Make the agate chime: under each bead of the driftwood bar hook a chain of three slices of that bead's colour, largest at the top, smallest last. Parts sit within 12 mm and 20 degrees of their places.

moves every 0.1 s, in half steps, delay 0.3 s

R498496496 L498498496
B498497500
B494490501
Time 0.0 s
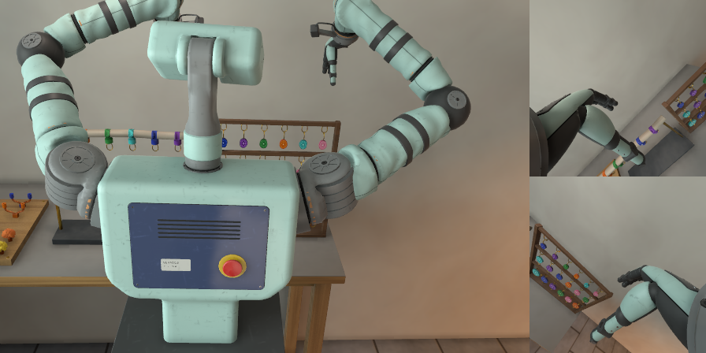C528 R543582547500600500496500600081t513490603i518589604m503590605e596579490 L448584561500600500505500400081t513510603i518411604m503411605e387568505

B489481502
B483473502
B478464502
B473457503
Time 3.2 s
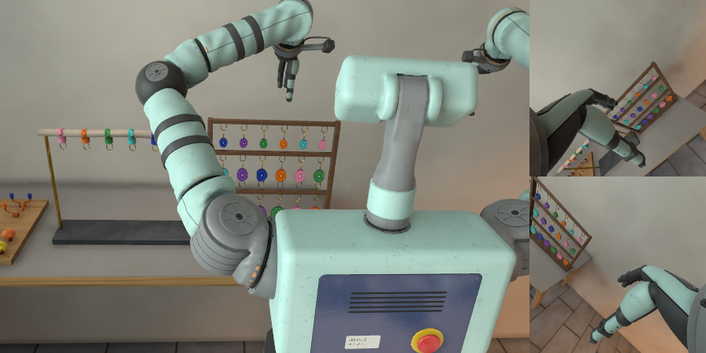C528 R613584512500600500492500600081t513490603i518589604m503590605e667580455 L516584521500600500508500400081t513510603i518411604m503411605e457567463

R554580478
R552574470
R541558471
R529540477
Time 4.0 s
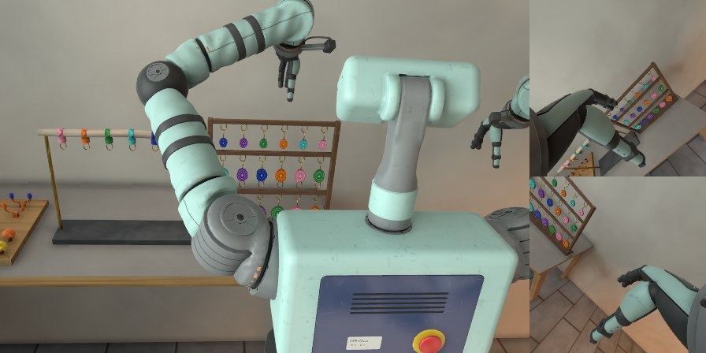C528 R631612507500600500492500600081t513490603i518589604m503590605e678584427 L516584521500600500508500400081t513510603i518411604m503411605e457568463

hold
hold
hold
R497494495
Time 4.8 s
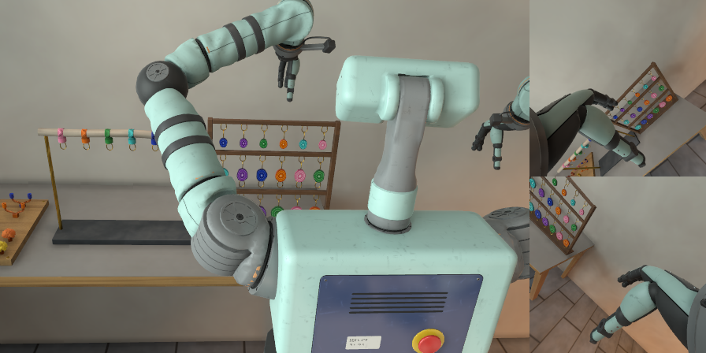C528 R631612506500600500492500600081t513490603i518589604m503590605e678583425 L516584521500600500508500400081t513510603i518411604m503411605e457568463

L496498497501502502500
L493502499500506509500
L487510502500512518500
L483518506500520527500e504500503
R496496497 L478524509499528538500e505498502
L471530510496534551500e507502505
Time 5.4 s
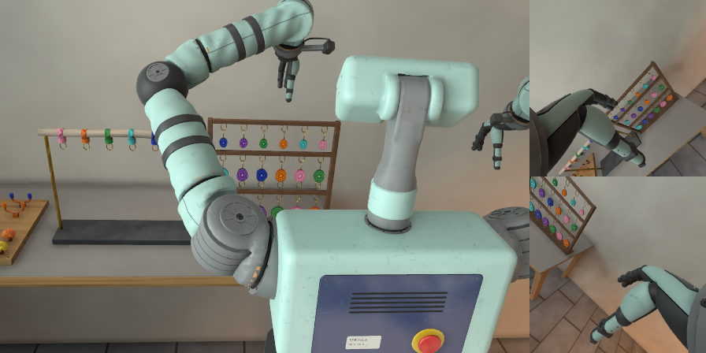C528 R631612506500600500492500600081t513490603i518589604m503590605e678583425 L515585521497600500506500400081t513510603i518411604m503411605e457568464

L466534512494540561500e511502508
L461534515490546570500e511502508
L455534518483552580500e512504510
L450530520478556587500e512506510
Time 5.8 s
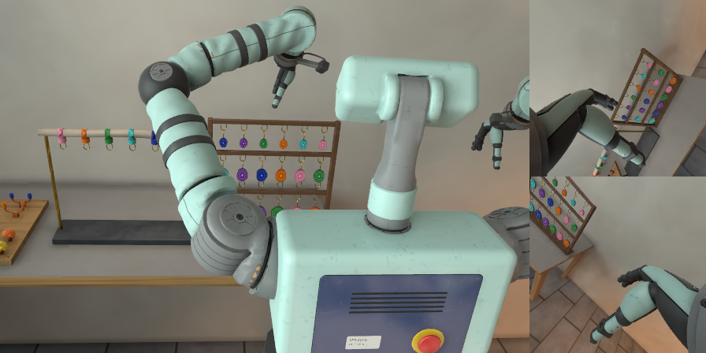C528 R631612506500600500492500600081t513490603i518589604m503590605e678583425 L510591524468595502486497401081t513510603i518411604m503411605e458568464

L450526520473558594500e512506510
L451522522464560600500e513504509
L455516522459558603500e513504509
L460512522454556605500e512506510
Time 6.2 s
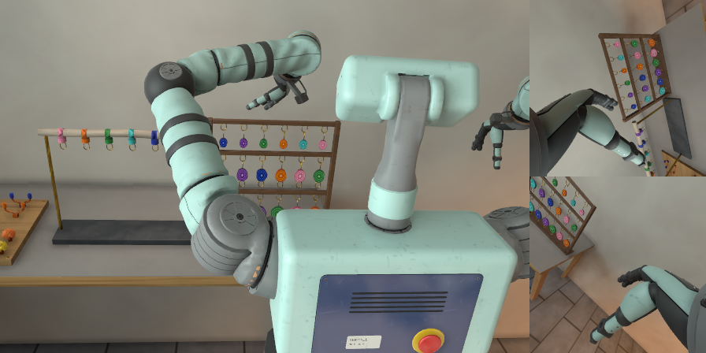C528 R631612506500600500492500600081t513490603i518589604m503590605e678583425 L499598529423562515459468415081t513510603i518411604m503411605e460569466

L467508523448552608500e513504509
L476508523444548608500e514506511
L482510522441544607500e512506510
L487512520440538605500e511504508
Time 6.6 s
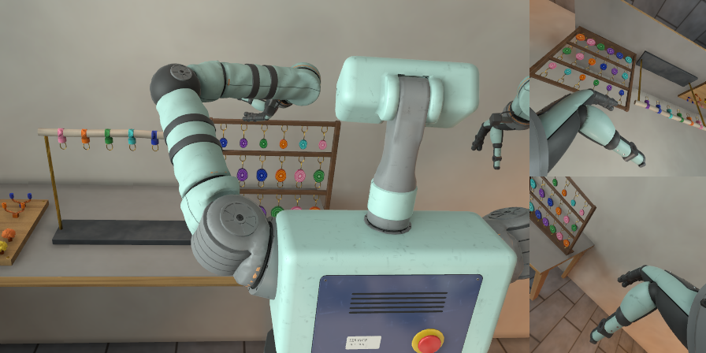C528 R631612506500600500492500600081t513490603i518589604m503590605e678583425 L489600536411501545474417451081t513510603i518411604m503411605e462570468

L493514517442532600500e512504507
L495516513444526594500e510506506
L498518510448520588500e508506507
L497520508454516578500e508506507
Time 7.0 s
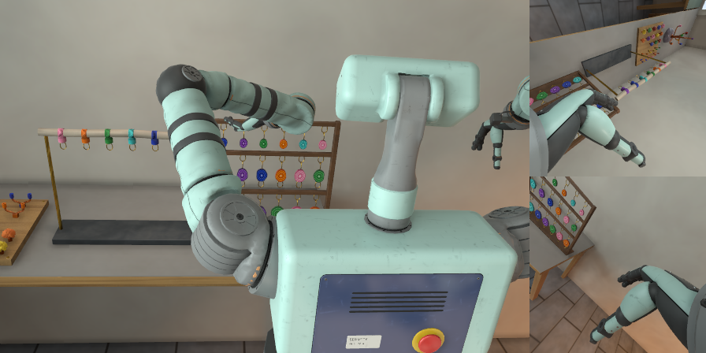C528 R631611506500600500492500600081t513490603i518589604m503590605e678583425 L486602543448468579542410490081t513510603i518411604m503411605e465570469

L496520506458512570500e507504505
L496518502465508560500
L496514500472506547500
L496510500479504535500
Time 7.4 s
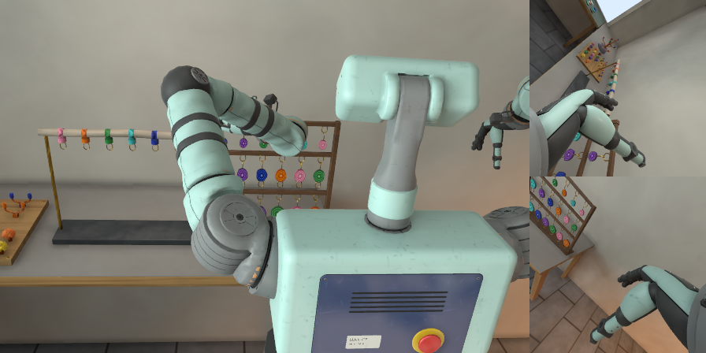C528 R631611506500600500492500600081t513490603i518589604m503590605e678583425 L487607546482480596590456507081t513510603i518411604m503411605e466571471

L497506499486502522500
L498502496494500510500
hold
L498498496500500500500
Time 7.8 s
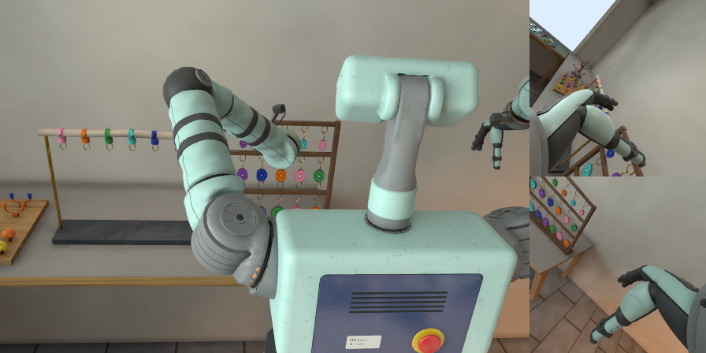C528 R631612506500600500492500600081t513490603i518589604m503590605e678583425 L487611547492497600600495508081t513510603i518411604m503411605e467572471

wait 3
L496496497
L496494495
hold
hold
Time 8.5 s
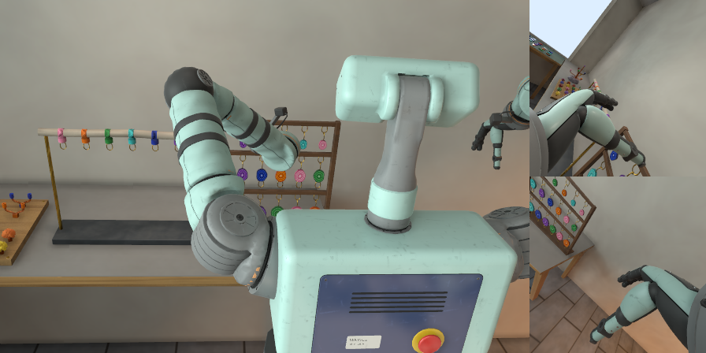C528 R631612506500600500492500600081t513490603i518589604m503590605e678583425 L487612547492500600600500508081t513510603i518411604m503411605e467572471

hold
R498498496
R499506498e499508503 L496506497e498510501
R497516499e499518503 L496518497e495522504
R497526499e497528504 L497528499e492534506
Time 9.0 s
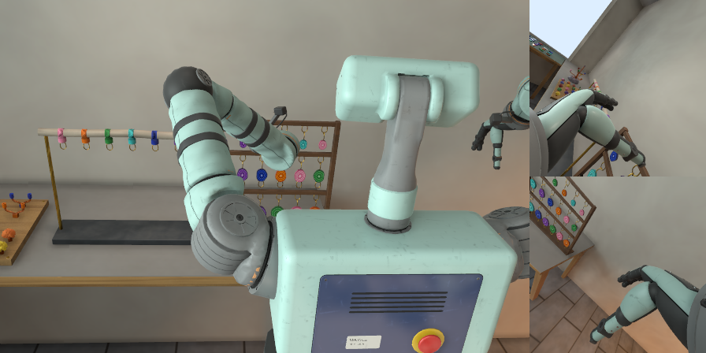C528 R631612506500600500492500600081t513490603i518589604m503590605e678583425 L487611547492500600600500508081t513510603i518411604m503411605e467572471

R497532499e496532502 L498534501e493542508
R497540499e495534498 L497542499500500500500e492548511
R499548498e494532496 L497548499e493552512
R498546496e494530496 L499546498500500500500e493548512
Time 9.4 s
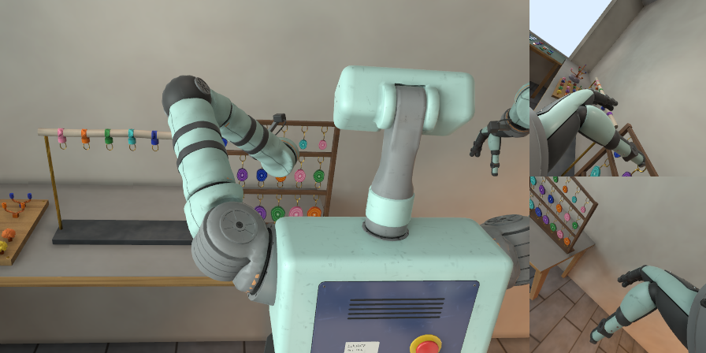C528 R631617506500600500492500600081t513490603i518589604m503590605e678586425 L487617547492500600600500508081t513510603i518411604m503411605e466576472

R498538496500500500500e492526497 L498538496e495542512
R498536496e492526497 L498536496500500500500e494540510
R498534496e490526498 L498536496e494540510
R499536498e490526498 L497536499e495540512
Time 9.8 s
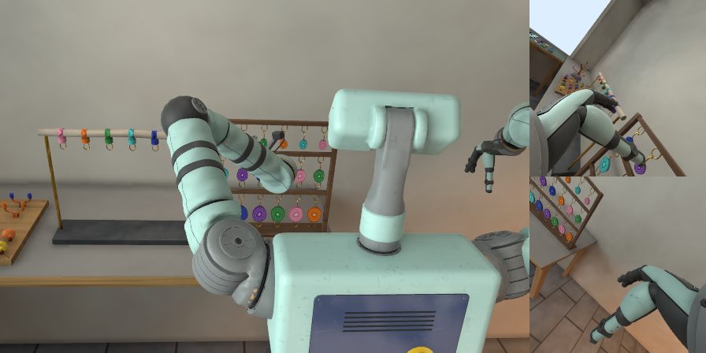C528 R631628507500600500492500600081t513490603i518589604m503590605e676593424 L487628548492501600600500508081t513510603i518411604m503411605e465587475

R497534499498500501500e490524498 L497536499e496540511
R499532498e487524497 L499534498e495538512
R499536498e487526495 L499536498500500500500e495542512
R498536496e487528495 L498536496e495542512
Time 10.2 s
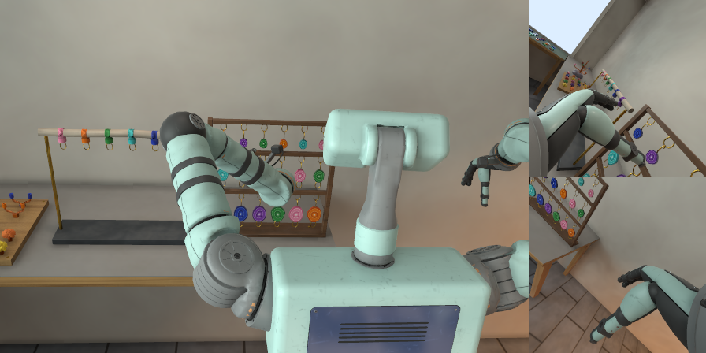C528 R631637507500600499492501600081t513490603i518589604m503590605e674599422 L486637548492501600600500508081t513510603i518411604m503411605e463596477

R498538496e487528495 L496538497e495542513
R498534496e485528496 L499536498e497540513
R499534498e485530496 L499536498e497540513
R499536498e485532496 L498536496e497540513
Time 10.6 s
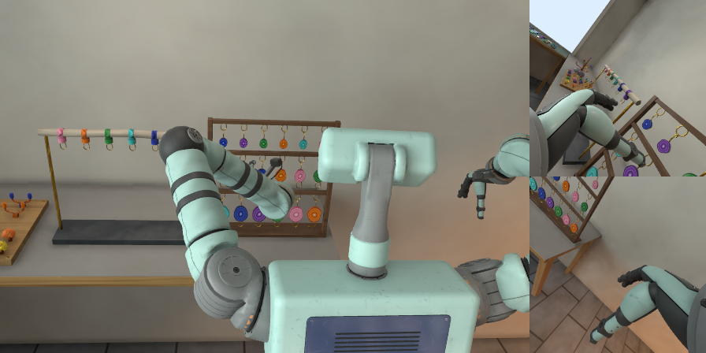C528 R631646507500600499492501600081t513490603i518589604m503590605e671604420 L486646548492501600600500508081t513510603i518411604m503411605e462604479

R498536496e485534496 L498536496e497540513
R498534496e485536496 L499534498e497538513
R498534496e483538497 L498534496e497538513
R498536496e483540497 L498536496e500538513
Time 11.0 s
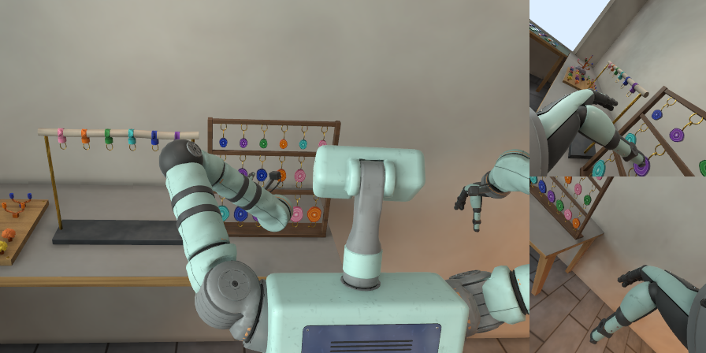C528 R631655507500600499492501600081t513490603i518589604m503590605e667610418 L487655548492501600600500508081t513510603i518411604m503411605e461613482

R498536496e483542497 L498536496e502536513
R500534496e487548497 L498532496e503532510
R499526494502500499500e496558500 L498524496e503528505
R499516494e502556504 L499514494e503520501
